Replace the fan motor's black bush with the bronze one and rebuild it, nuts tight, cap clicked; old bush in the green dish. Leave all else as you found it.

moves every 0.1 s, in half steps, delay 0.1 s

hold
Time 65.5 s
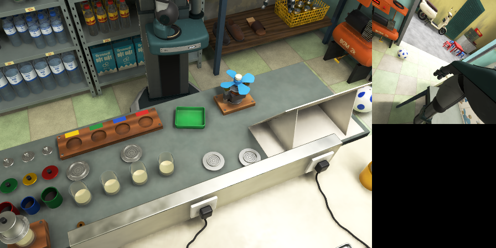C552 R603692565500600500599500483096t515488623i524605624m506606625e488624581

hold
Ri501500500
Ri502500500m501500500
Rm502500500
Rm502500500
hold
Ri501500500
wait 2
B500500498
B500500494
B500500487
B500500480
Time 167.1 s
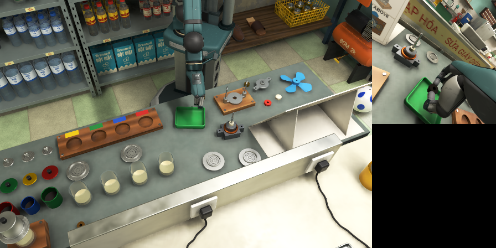C552 R513727453500600500505500400010t518529606i518564608m507545563e503630556

R469538489
R486518497
R494506500498500501500
hold
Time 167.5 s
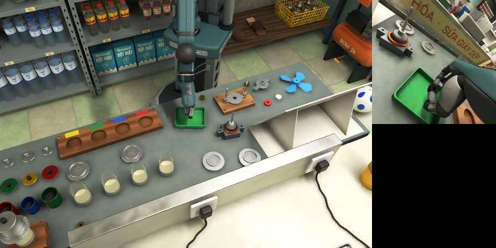C552 R504737448500600501498501400010t518529606i518564608m507545563e501633549

hold
hold
R499522498
R500544496
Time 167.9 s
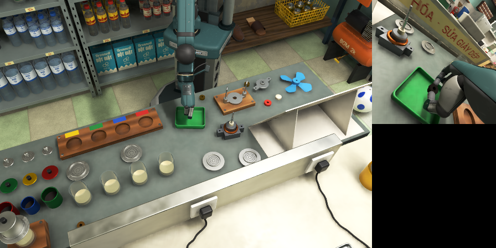C552 R503737448500600500498500400010t518529606i518564608m507545563e501633549

R500544496
R501528497
R500512500
hold
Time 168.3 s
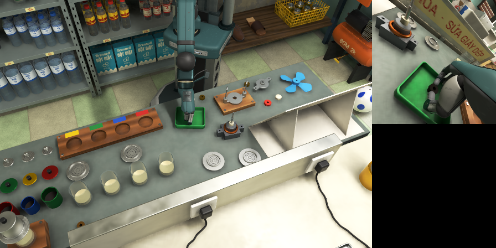C552 R503745448500600500498500400010t518529606i518564608m507545563e501635544

hold
Rt500501500i501497499
Rt500499500i500499500
R500502500t500498500i500502500
Rt499497500i499503500
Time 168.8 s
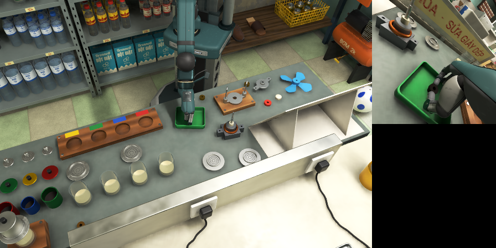C552 R503745448500600500498500400010t518529607i518564608m507545563e501636544

Rt500498500
hold
R500484500
R500452500t500498500i500502500
R485426491500502500500t499496500i500505500m500499504
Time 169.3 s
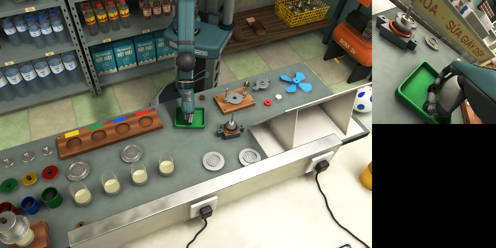C552 R504744448500600500498500400013t518527606i517566608m507545563e501635544

R461422475500506500500t499497500i500504500m500499507
R439434456500512500500m500499507
R425448444500514500500m500500506
R417460441500514500500m500500504
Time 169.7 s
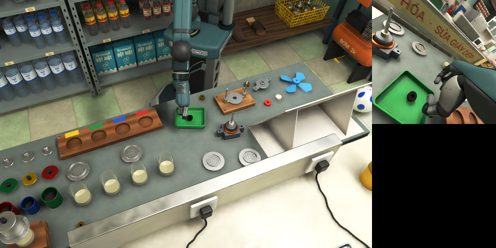C552 R496729442500600500494500400018t517524606i517570608m507543569e499633548

R412468439500514500500i500499500
R409474438500514500500m500500502
R408480439500514500500
R408484439498512501500
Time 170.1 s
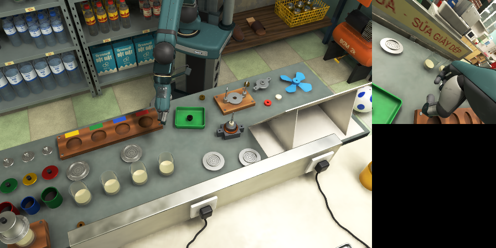C552 R479722429500600501483501401018t517524606i517570608m507543573e494638540

R408486439498512501500
R409492436498512501500
R409498436498512501500
R419508445498510501500
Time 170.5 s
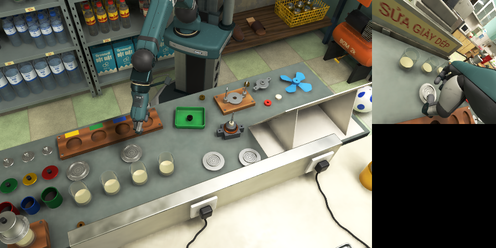C552 R460719416500600501474501403018t517524606i517570608m507543574e486649528

R438518459498506501500
R461520475498504501500
R483510490
hold
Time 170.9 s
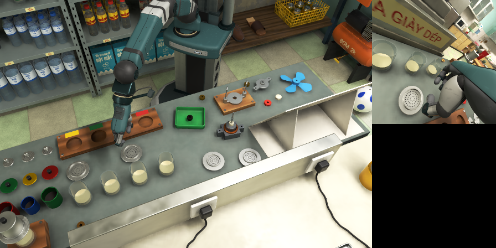C552 R446722406500600501469501405018t517524606i517570608m507543574e479663519

hold
hold
B504500500
R500500500 B516500500
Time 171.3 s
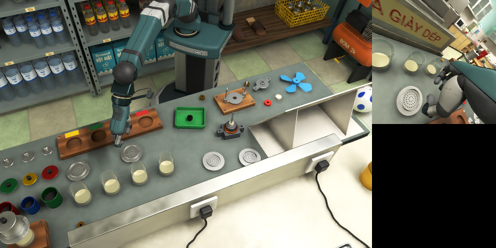C552 R446722406500600500468500405018t517524606i517570608m507543574e479663519

B531500500
B545500499
B552500499
B553500499
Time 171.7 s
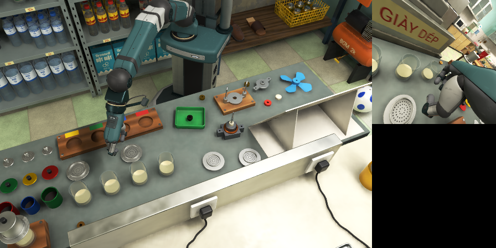C552 R441722396500600500468500405018t517524606i517570608m507543574e474663508

B547500499
B535500499
B519500500
hold
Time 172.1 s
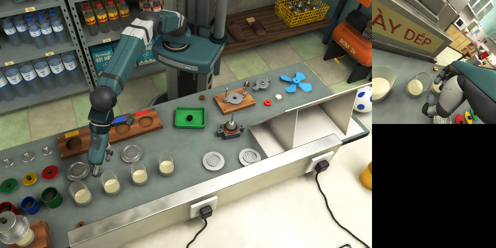C552 R432722377500600500468500405018t517524606i517570608m507543574e466663490

hold
B501500500
B503500500
B504500500
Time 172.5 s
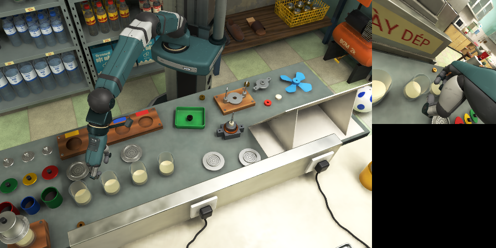C552 R431722376500600500468500405018t517524606i517570608m507543574e465663489

B504500500
B505500500
B506500500
B507500500
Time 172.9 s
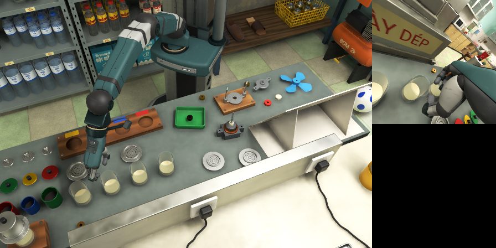C552 R431722375500600500468500405018t517524606i517570608m507543574e464663487

B508500500
B509500500
B509500500
B510500500
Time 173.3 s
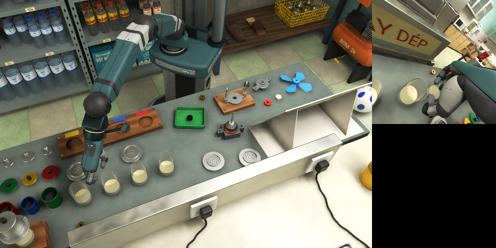C552 R429722372500600500468500405018t517524606i517570608m507543574e463663484

B510500500
B510500500
B510500500
B511500500
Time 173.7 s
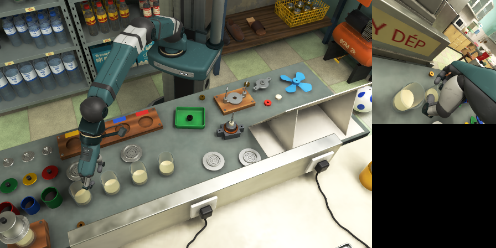C552 R427722368500600500468500405018t517524606i517570608m507543574e461663480

B511500500
B511500500
B511500500
B511500500
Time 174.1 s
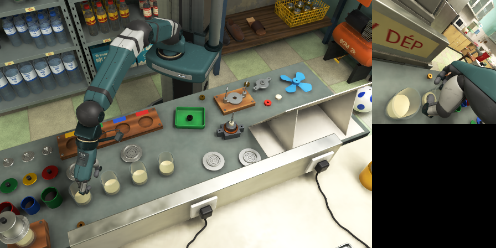C552 R425722363500600500468500405018t517524606i517570608m507543574e459663476

B511500500
B510500500
B510500500
B509500500
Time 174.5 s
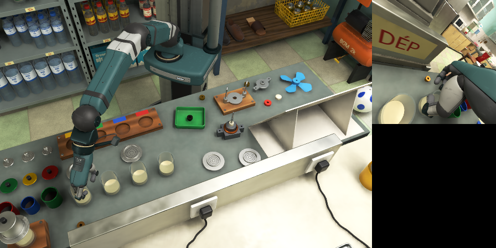C552 R424722359500600500468500405018t517524606i517570608m507543574e457663472

B509500500
B508500500
B508500500
B507500500
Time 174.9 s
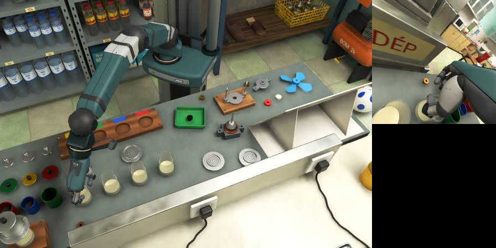C552 R422722356500600500468500405018t517524606i517570608m507543574e456663468

B506500500
B505500500
B504500500
B503500500
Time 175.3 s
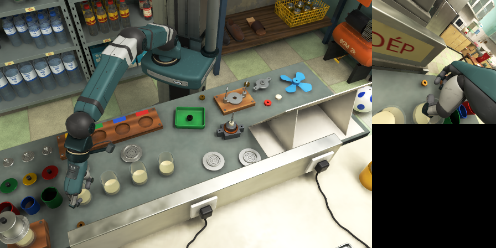C552 R421722353500600500468500405018t517524606i517570608m507543574e454663466

B503500500
hold
hold
hold
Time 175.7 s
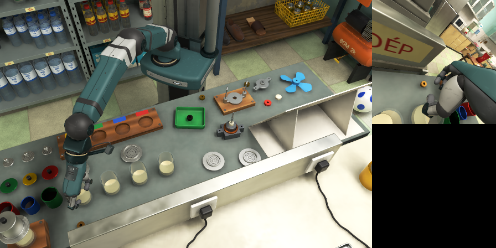C552 R420722352500600500468500405018t517524606i517570608m507543574e454663465

hold
hold
hold
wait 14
R494504485496500502500
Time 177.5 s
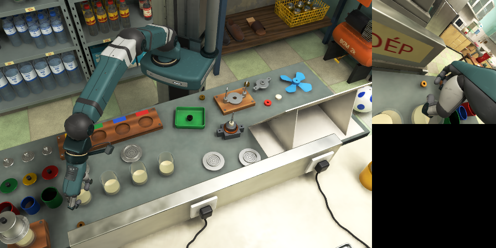C552 R420722352500600500468500405018t517524606i517570608m507543574e454663465

R488510470493500503500
R487518462491500504500
R487522462490500502500
R488526466490500502500
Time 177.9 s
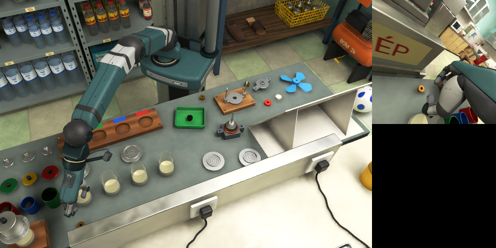C552 R418724346498600495468495405018t517524606i517570608m507543574e453669462

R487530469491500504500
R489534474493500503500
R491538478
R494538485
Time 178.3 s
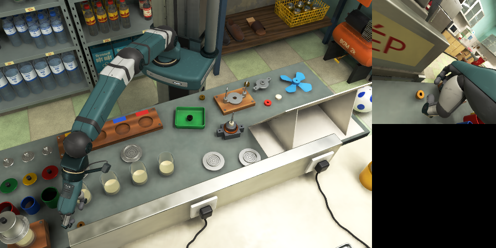C552 R416730340497599490468490406018t517524606i517570608m507543574e451678458

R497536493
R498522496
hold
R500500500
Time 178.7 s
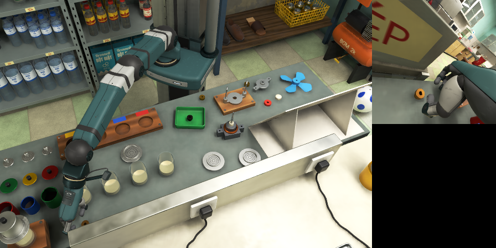C552 R415738338496599490468489406018t517524606i517570608m507543574e451684456

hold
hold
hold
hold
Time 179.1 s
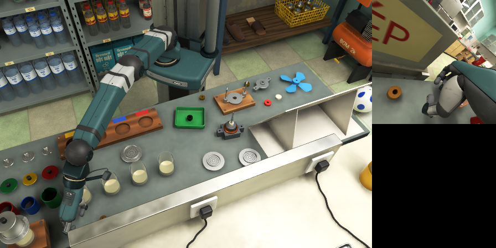C552 R415737338496599489468489406018t517524606i517570608m507543574e451684456

hold
R526502506504498498500
R554506515506494498500
R576506521506490498500
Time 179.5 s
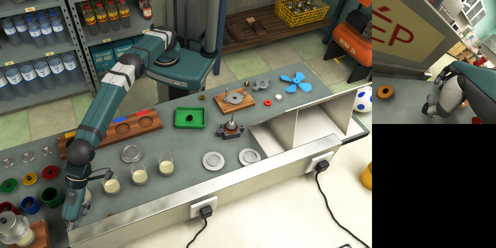C552 R419738339497600491469491405018t517524606i517570608m507543574e451682456

R583508524506488500500
R578506522506490498500
R563504517506492498500
R536504509
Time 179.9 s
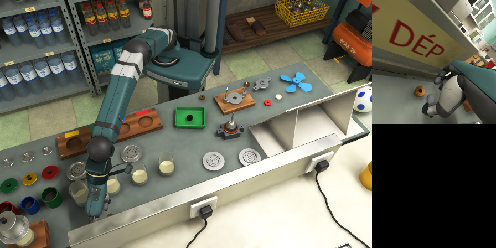C552 R435739344499600494476494403018t517524606i517570608m507543574e458670459

R513502501
R504500498502500499500
R502500499
hold
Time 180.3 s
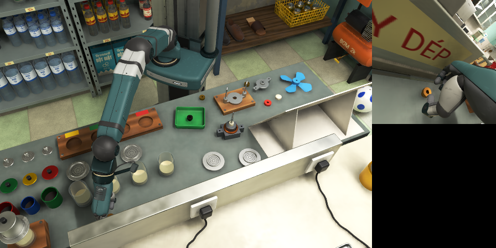C552 R438740344499600496478496403018t517524606i517570608m507543574e460669460

R500502500
R500514500
R500528500
R500530500
R501524502
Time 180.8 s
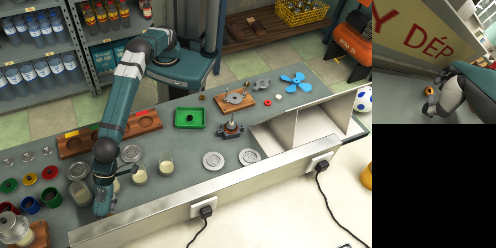C552 R438743344499600496478496403018t517524606i517570608m507543574e460670459

R501514502
hold
hold
Rt500505500i500495500
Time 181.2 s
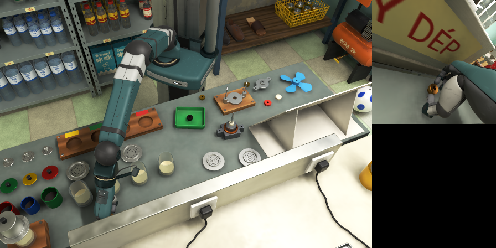C552 R438746344499600496478496403018t517524606i517570608m507543574e460671459

hold
R500500500i500495500
Ri501495500
Ri500499500
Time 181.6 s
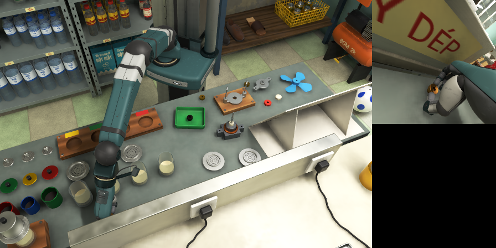C552 R438746344499600496478496403011t517528606i517565608m507543574e460671459

Rt500499499i500498498m500500499
Rt500502499i500497498m500500497
Ri501496498
Rt501504499i501495499m500500497
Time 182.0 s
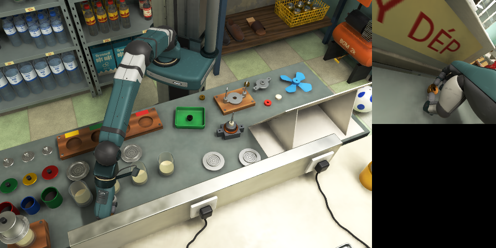C552 R438746344499600496478496403010t517528606i518563607m507543572e460671459

Rt501504499m500500497
Ri501495499m500500497
Rm500500497
Rm500500497
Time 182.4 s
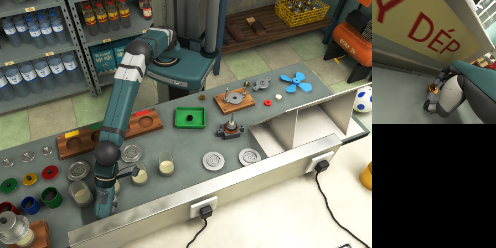C552 R438746344499600496478496403009t518529607i518563608m507543569e460671459

hold
R500492500t500503498m500500497
R500478500
R500456500
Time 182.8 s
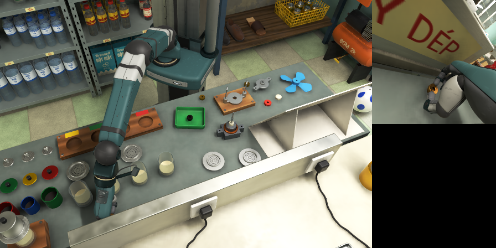C552 R438745344499600496478496403009t518529607i518563608m507543565e460671459

R503438501m500501498
R516424508500498500500
R535420518500494500500
R561432531500492500500
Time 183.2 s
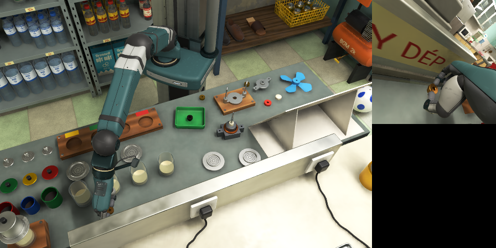C552 R440731345499600496479496402009t518529606i518563608m507544563e461666461

R577454540502490499500
R586472545502488499500
R590482545502486499500
R593490546502486499500
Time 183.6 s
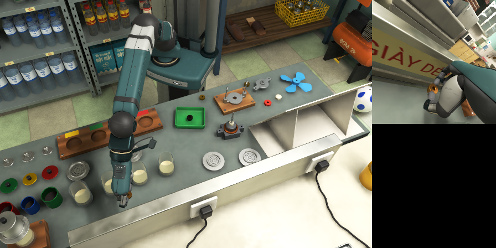C552 R457722354499600496487496401009t518529606i518563608m507544563e467653470

R593494546500486500500
R593496546500484500500
R595498547502484499500
R595502547502484499500
